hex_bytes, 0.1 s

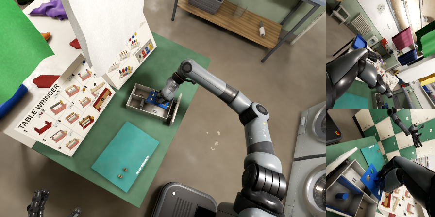R 84 852 411, -49 87 7, -33 -11 -94, 6, tips 17 33 123, 24 56 125, 6 56 124, -14 42 57. L -219 585 -48, 37 -4 93, 92 -11 -37, 96, tips 17 13 122, 29 -106 124, 6 -107 125, -18 -107 121. Camera 1000, 11 92 38, 99 -12 0

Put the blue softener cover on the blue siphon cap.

8577508447E67FC7E8FFF800800800800800800800800800800800800800800800800800800000800800800800800800800800800800800800
